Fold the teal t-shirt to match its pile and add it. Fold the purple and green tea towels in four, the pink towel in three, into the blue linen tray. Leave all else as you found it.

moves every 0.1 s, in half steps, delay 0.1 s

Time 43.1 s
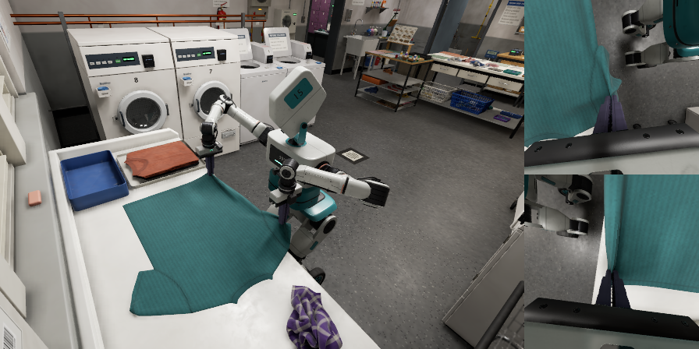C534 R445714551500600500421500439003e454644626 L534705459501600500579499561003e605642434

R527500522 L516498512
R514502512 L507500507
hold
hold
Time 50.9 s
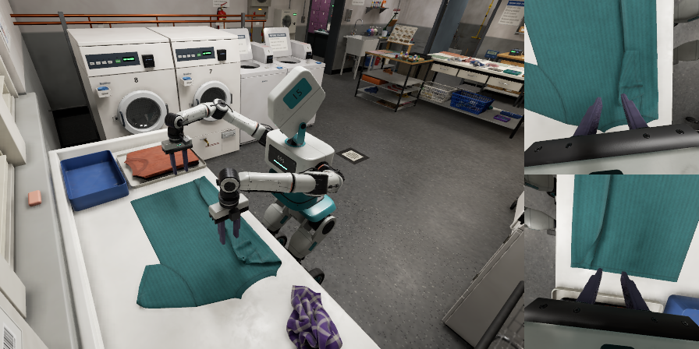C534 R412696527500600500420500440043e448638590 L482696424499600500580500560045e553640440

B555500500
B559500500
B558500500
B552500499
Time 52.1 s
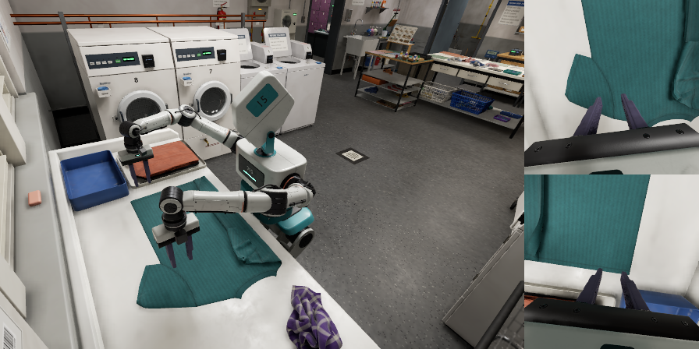C534 R376696501500600500420500440043e414638564 L446696397500600501580500560045e518640415

hold
R493508495 L493508493
R485516492500500500497 L486516484500500500497
R478528487 L481528475
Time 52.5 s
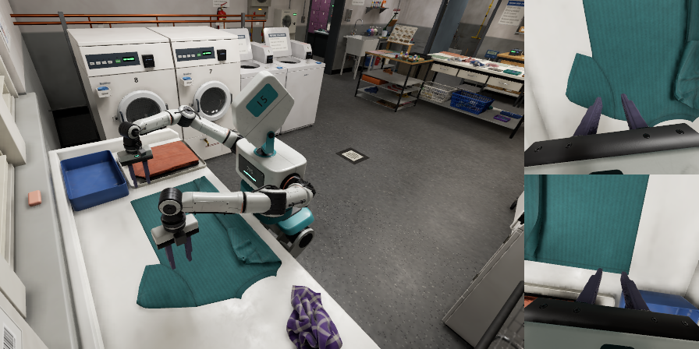C534 R375697500500600500420500440043e414639564 L444697396500600501580500560045e517641415

R474536484 L478534469
R474540482 L476540468
R476542487 L478542473498498500500
R479542489500498502495 L481544477
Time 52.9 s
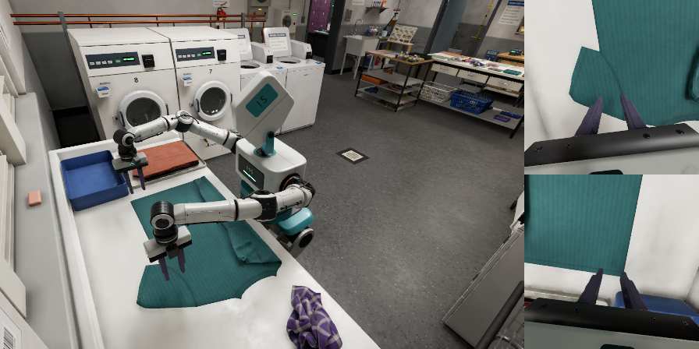C534 R369705496501600500420501440040e412643558 L440705390500600501580499560042e510647416

R483544492 L485544480
R487548492 L486548482
R489548494 L488548484500500502497
R492540497 L491540491
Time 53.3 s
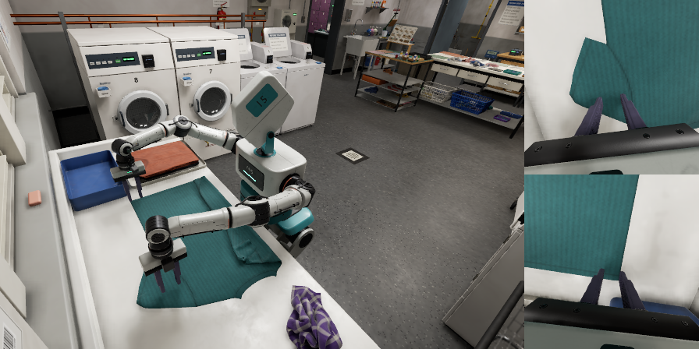C534 R366715495500600500420500440035e410648556 L437715386500600500580500560042e505654417

R496530497 L495528493
L496516497
R500504500
R500500500
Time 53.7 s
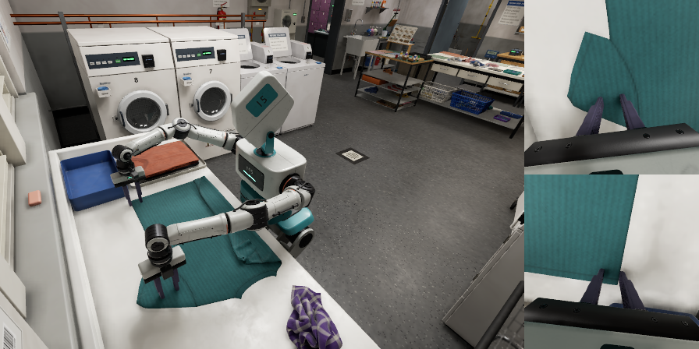C534 R365721494500600500420500440035e409651555 L435721385500600501580500560039e504657416

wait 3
R500502500 L500502500
R500508500 L500504500
R500510500
R500510500 L500504500
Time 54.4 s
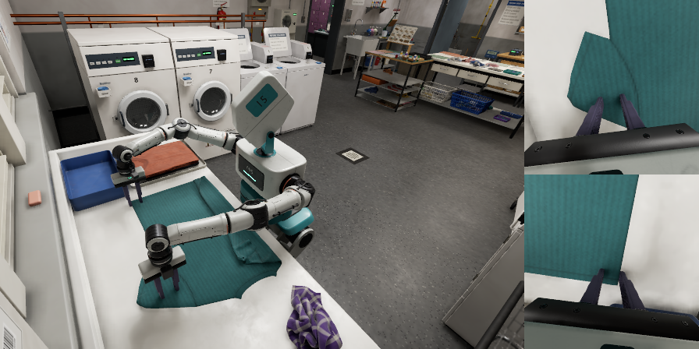C534 R365721494500600500420500440035e409652555 L436721385499600500580500560039e504657416

R500512500
L500504500
R500510500 L500506500
hold
R500510500500500500492 L500506500500500498490
L500506500500500498490
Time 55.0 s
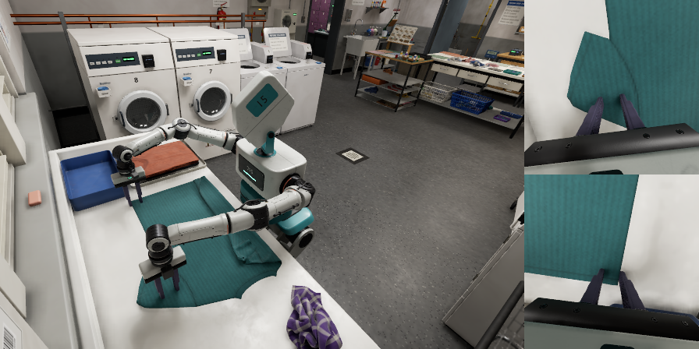C534 R365721494500600500420500440035e409652555 L436721385499600500580501560039e504657416

L500504500500500500490
L500506500
R498508500
L498506500500500498500
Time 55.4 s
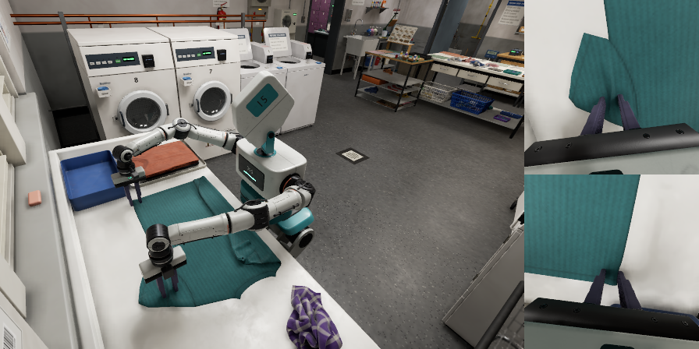C534 R365721494500600500420500440028e409652555 L436721385499600500580501560029e504657416

R498510500500500500492 L498506500500500498493
hold
R498508500
hold
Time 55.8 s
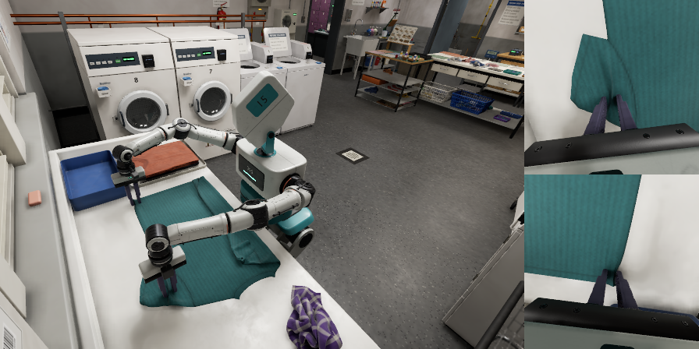C534 R365721494500600500420500440020e409652555 L436721385500600500580500560023e504658416

R498510500500500500493 L500506498500500500492
hold
R500510500
hold
R500510500500500500494 L498506500500500500493
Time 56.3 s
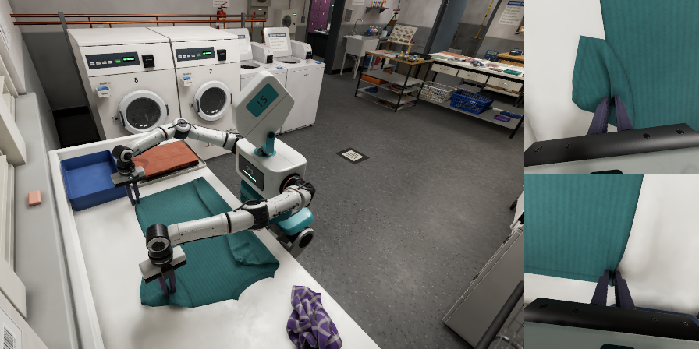C534 R365721494500600500420500440013e409652555 L436721385500600500580500560015e504657416

hold
hold
hold
L498506498500500498495
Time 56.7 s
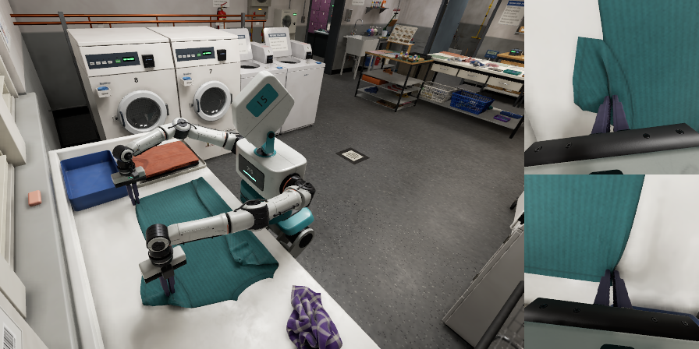C534 R365721494500600499420499440007e409652556 L436721385499600500580501560006e504657416

hold
hold
hold
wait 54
R502502502 L504496501500500502500
